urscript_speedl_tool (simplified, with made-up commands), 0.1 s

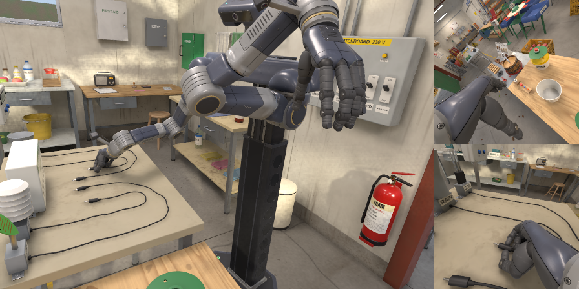R -502 558 1044, -46 86 -22, -42 0 91, 4, tips 18 31 106, 19 57 108, 6 43 75, -10 40 66, -21 39 59. L 163 96 427, -2 100 -3, -15 3 99, 96, tips 15 12 123, 21 -106 124, 4 -106 125, -13 -107 122, -28 -104 102. Base. Camera 555, 2 36 93, 100 -7 0

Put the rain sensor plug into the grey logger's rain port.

right: speedl(in_tool([0.000, 0.000, 0.000, 0.00, 0.00, 0.00]), a=5)
right: rq_move(255)
right: set_thumb([0.003, 0.052, -0.021])
right: set_index([0.009, -0.044, -0.025])
right: set_middle([0.000, 0.000, -0.010])
right: set_ring([0.000, 0.000, -0.015])
right: set_little([0.004, 0.000, -0.014])
left: speedl(in_tool([0.000, 0.000, 0.000, 0.00, 0.00, 0.00]), a=5)
left: rq_move(0)
left: set_thumb([0.000, 0.000, 0.000])
left: set_index([0.000, 0.000, 0.000])
left: set_middle([0.000, 0.000, 0.000])
left: set_ring([0.000, 0.000, 0.000])
left: set_little([0.000, 0.000, 0.000])
set_base([0.000, 0.000, 0.00])
